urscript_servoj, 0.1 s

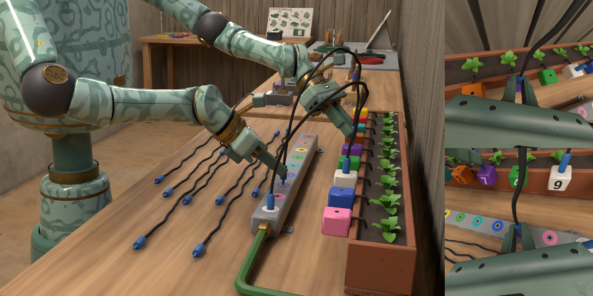R joints 38 30 -63 88 28 -47 51, 556 -108 77, 69 31 -65, 42 -91 1, 12. L joints 58 6 -62 48 44 -41 33, 684 29 134, 69 -31 -65, -41 -91 1, 12. Torso joints 471. Base. Camera 750 -1151 439, -28 92 -29, 96 29 0
servoj([0.6584, 0.5188, -1.0933, 1.5278, 0.4803, -0.8134, 0.8946]) # right
rq_move(226) # right
servoj([1.0049, 0.0965, -1.0840, 0.8441, 0.7595, -0.7147, 0.5689]) # left
rq_move(226) # left
set_torso([0.471])
set_base([0.000, 0.000, 0.0000])

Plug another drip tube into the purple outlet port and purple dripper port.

servoj([0.6515, 0.5083, -1.0954, 1.5010, 0.4629, -0.7893, 0.8881]) # right
rq_move(254) # right
servoj([0.9994, 0.0865, -1.0874, 0.8154, 0.7547, -0.6868, 0.5534]) # left
rq_move(254) # left
set_base([0.000, 0.000, -0.0001])
